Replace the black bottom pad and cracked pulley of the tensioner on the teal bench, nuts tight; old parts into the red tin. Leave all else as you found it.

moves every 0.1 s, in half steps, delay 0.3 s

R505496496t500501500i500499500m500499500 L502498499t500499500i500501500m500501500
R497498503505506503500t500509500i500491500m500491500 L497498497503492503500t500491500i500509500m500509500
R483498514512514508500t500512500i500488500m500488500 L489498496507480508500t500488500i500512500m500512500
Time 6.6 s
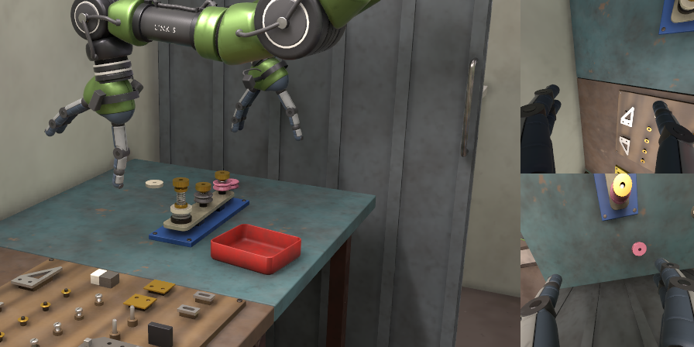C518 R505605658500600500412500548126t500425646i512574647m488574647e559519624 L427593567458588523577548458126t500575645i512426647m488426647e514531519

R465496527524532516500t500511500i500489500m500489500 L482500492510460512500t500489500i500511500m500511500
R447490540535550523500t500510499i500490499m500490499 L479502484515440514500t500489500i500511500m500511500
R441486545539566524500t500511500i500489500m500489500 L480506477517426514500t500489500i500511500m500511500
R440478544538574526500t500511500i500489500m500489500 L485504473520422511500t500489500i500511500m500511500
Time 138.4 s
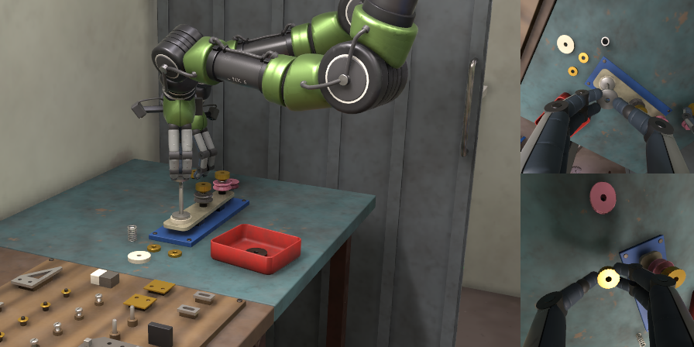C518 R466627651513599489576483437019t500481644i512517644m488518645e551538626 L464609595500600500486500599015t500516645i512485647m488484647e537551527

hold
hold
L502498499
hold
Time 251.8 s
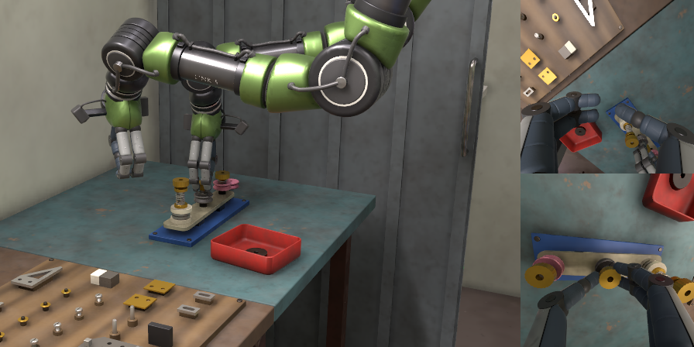C518 R473622617499598482491482402018t500483644i512517646m488519646e556542611 L443603567500600500460500591018t500519630i512483630m488483631e531550521

R496496495500368503500t500522489i500481492m500479491
R498496494500406503500t500499500i500499500m500499500
R499496496500448503500t500499500i500501500m500501500
R500498497500476503500t500498500i500502500m500502500
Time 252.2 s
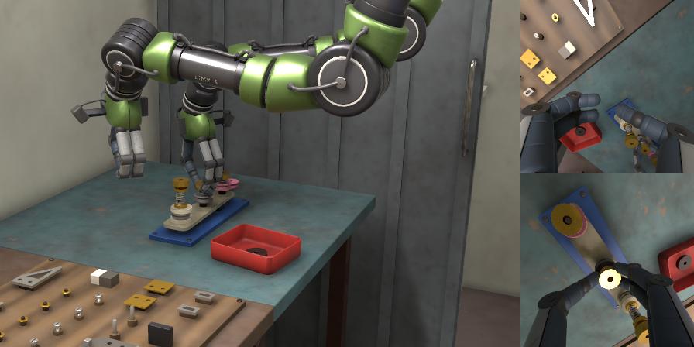C518 R473622617514598488570481431018t500483644i512517646m488519647e562545611 L443603567500600500460500591018t500519630i512483630m488483631e531550521

Rt500498500i500503500m500503500
Rt500494500i500507499m500506499
Rt500492501i500508500m500505500
Rt500495501i500506500
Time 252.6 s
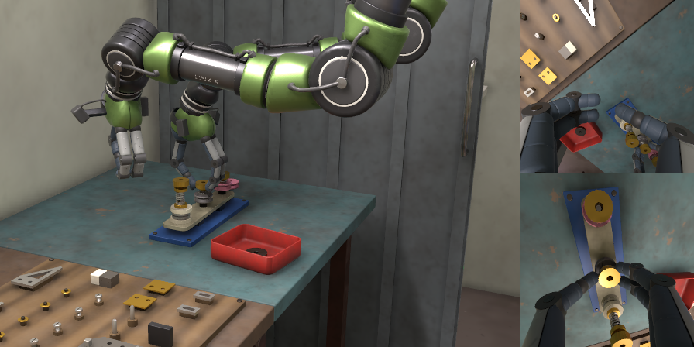C518 R472622616516598493589483457025t500479644i512520647m488522647e564547612 L443603567500600500460500591018t500519630i512483630m488483631e532550521

R503498500500508500500i500502500
R504498502500550500500
R505498503500598500500
R507498505500632500500
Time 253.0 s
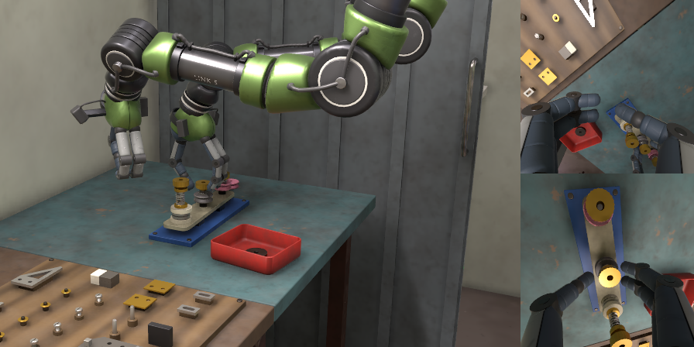C518 R472622616515599493589483458038t500472645i512527647m488527647e564547612 L443603567500600500460500591018t500519630i512483630m488483631e532550521

R507498505500646500500
R505498503502652499500
R505498503503652500500
R506498500503652500500
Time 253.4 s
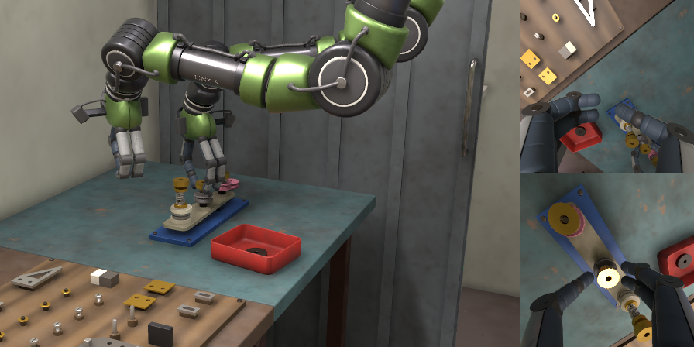C518 R473622616510598485553482417038t500472645i512527646m488527647e562546611 L443603567500600500460500591018t500519630i512483630m488483631e532550521

R507498499503652500500
R506496498500652500500
R507496499499650498500
R506496498499650498500
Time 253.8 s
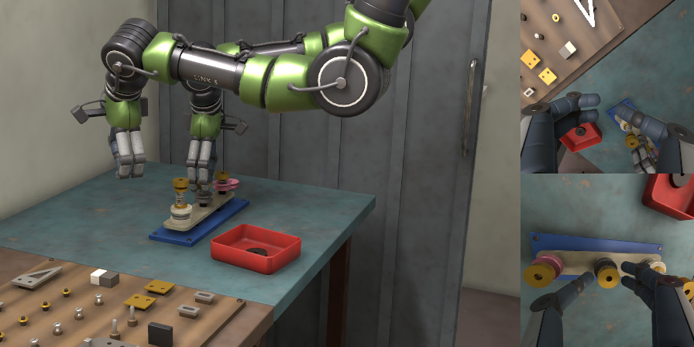C518 R473622616494598483469482407038t500472645i512527646m488527647e556542611 L443603567500600500460500591018t500519630i512483630m488483631e532550521

R506498498500650497500
R505498496500652497500
R503498497502652499500
R502498496500652500500
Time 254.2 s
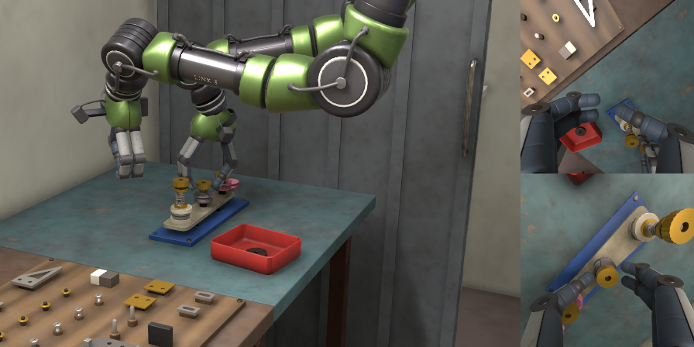C518 R473622616483598494408482466038t500472645i512527646m488527647e550539612 L443603567500600500460500591018t500519630i512483630m488483631e532550521

R502498496500652500500
R500498497497652500500
R500498497498652501500
R500498497498650501500
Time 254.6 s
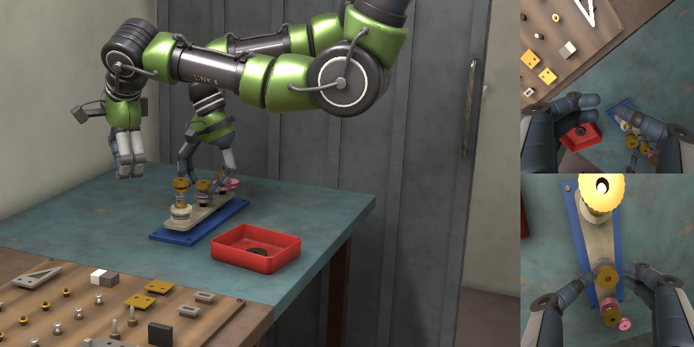C518 R473622616485598510416482551038t500472645i512527646m488527647e550538614 L443603567500600500460500591018t500519630i512483630m488483631e532550521

R499498498498650501500
R498498501498652501500
R498498501498646501500t500503500i500496500m500495499
R500498500498612501500t500511500i500489500m500489499
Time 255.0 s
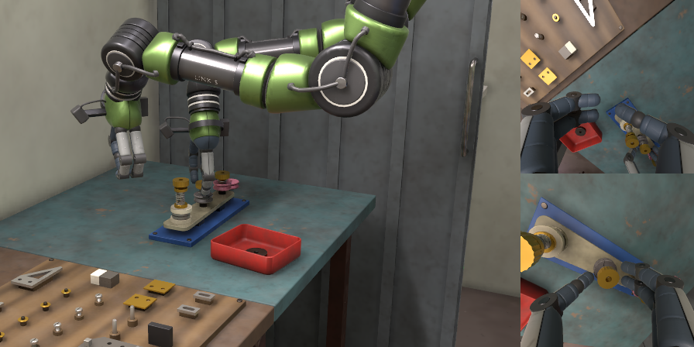C518 R473622615498598518487482597038t500472645i512527646m488527647e555541616 L443603567500600500460500591018t500519630i512483630m488483631e532550521

R499498498498570501500t500503500i500498500m500499500
R502498499498534501500t500512496i500491497m500490497
Rt500524488i500481492m500479492
Rt500530485i500476491m500474490
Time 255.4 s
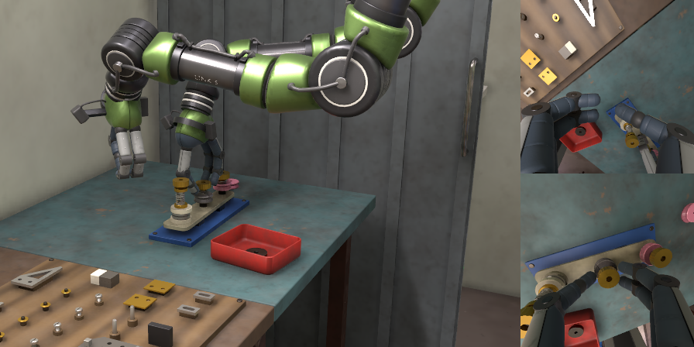C518 R472622615512598513562482576025t500479645i512521646m488521646e562545615 L443603567500600500460500591018t500519630i512483630m488483631e532550521

Rt500527486
Rt500528485i500476490m500474489
hold
hold
hold
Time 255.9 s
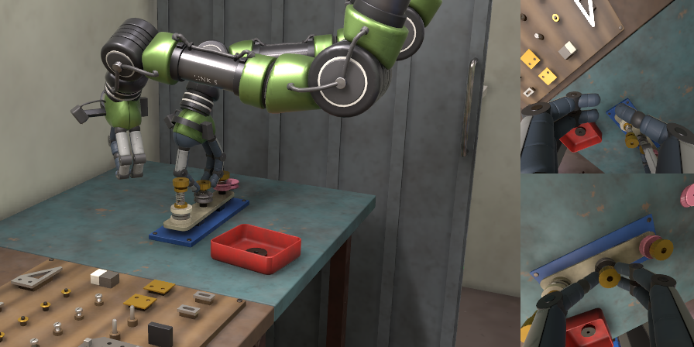C518 R472622615512599512567483573019t500483643i512518645m488519646e562546615 L443603567500600500460500591018t500519630i512483630m488483631e532550521

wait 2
R504494499502450499500
R506494498502400499500
R507494499500362500500
R507494499498352501500t500532481i500473487m500471486
R508494501497348500500t500536478i500470485m500468484
R508494503499348498500t500539474i500467483m500465481
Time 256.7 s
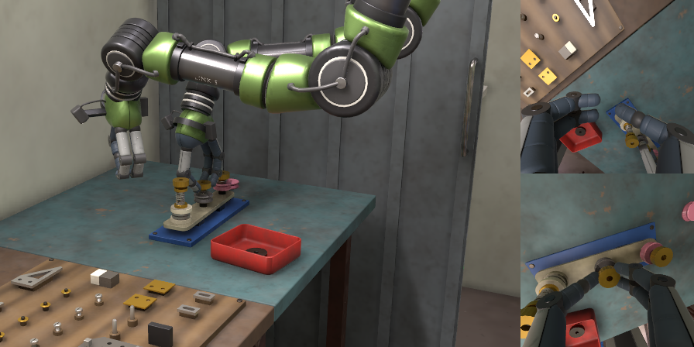C518 R472622615509598516548482586019t500482643i512518645m488519646e561545615 L443603567500600500460500591018t500519630i512483630m488483631e532550521

R507494505499348498500
R505492506500348500500
R505492506502348499500
R504492507502348499500
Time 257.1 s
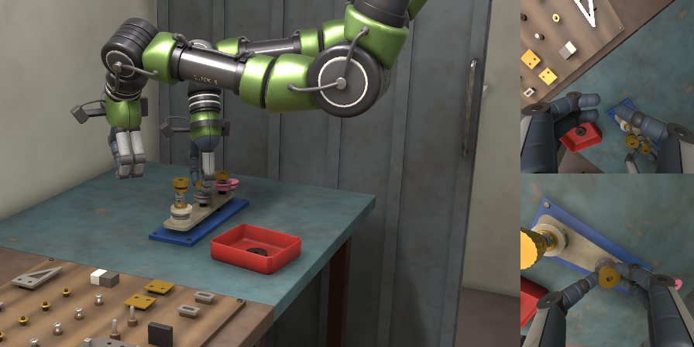C518 R473622615493598517464482592019t500483643i512518645m488518646e554541616 L443603567500600500460500591018t500519630i512483630m488483631e532550521

R502492509502348499500
R499492508502348499500
R499492508502348499500
R497492508503346500500
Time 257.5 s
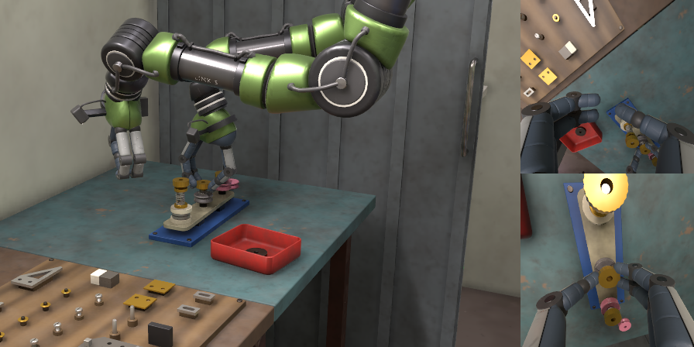C518 R474621616482598503404482519018t500483643i512517645m488518646e550538614 L443603567500600500460500591018t500519630i512483630m488483631e532550521

R495492507501346502500
R494492505501346502500
R494490505501348502500
R494490502503348503500
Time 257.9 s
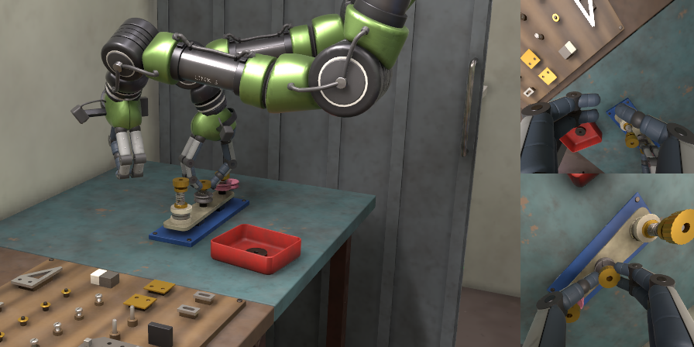C518 R474621616487598488424482437018t500483643i512518645m488518646e552540612 L443603567500600500460500591018t500519630i512483630m488483631e532550521

R493490501503346503500
R493490498500346503500
R496496498500348503500
R496496498500356503500
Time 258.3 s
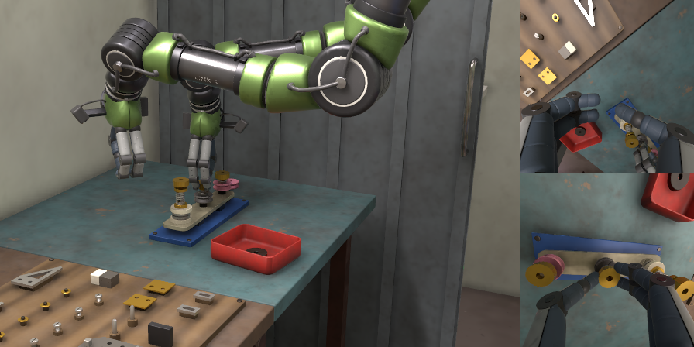C518 R473621617500598482491482402018t500483643i512518646m488518646e556542611 L443603567500600500460500591018t500519630i512483630m488483631e532550521

R498500501503390503500t500538475i500467482m500465481
R498498501503428503500
R503500500501464502500
hold
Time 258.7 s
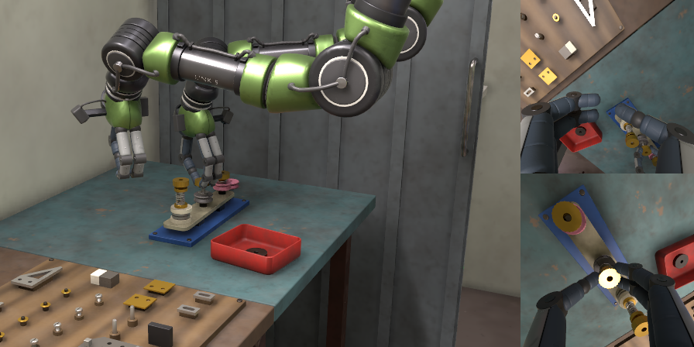C518 R472620616514598487571481432018t500483643i512518645m488519646e562546612 L443603567500600500460500591018t500519630i512483630m488483631e532550521

hold
R503498500
hold
hold
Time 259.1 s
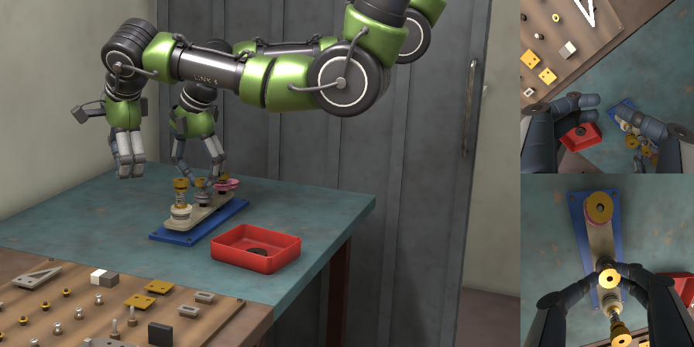C518 R472620616516599493589483458018t500483643i512518645m488518646e564547612 L443603567500600500460500591018t500519630i512483630m488483631e532550521

R507470502 L510486515500502500500
R512442505498502501500 L522474531500506500500
R526418512498506501500 L539470561500512500500
R541408520500508500500 L554478585500516500500
R563406530499512498500 L564490603500520500500
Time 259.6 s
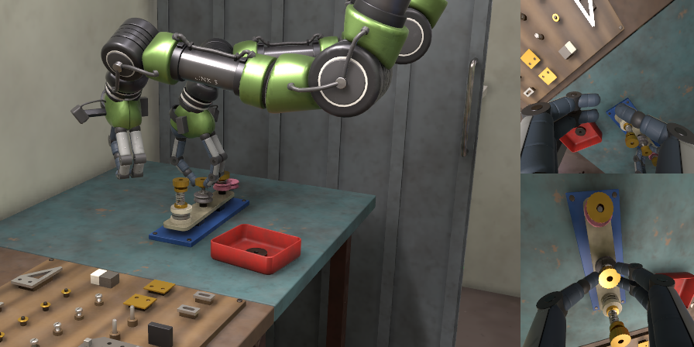C518 R472619616516598493589483458018t500483643i512518645m488518646e565547612 L443603567500600500460500592018t500519630i512483630m488483631e532550521

R578408539499514498500 L567500609500520500500
R593418547499516498500 L568510610502522499500
R601426550502518499500 L567518609502520499500
R608436552502520499500t500537476i500467481m500464480 L566526607502520499500
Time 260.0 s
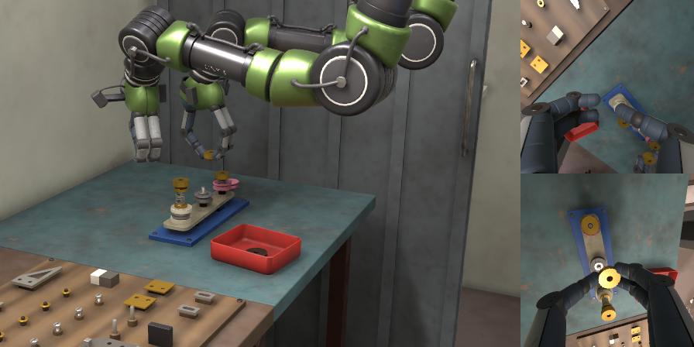C518 R478605619515599492587483454018t500483643i512518645m488518646e572550613 L451599580500600500467500595018t500519630i512483630m488483631e534551524

R614444553502520499500 L564534606501520502500
R618452554500522497500 L561544595501518502500
R620462557500522497500 L553554584500516500500
R619472559499522498500 L539560561502512499500
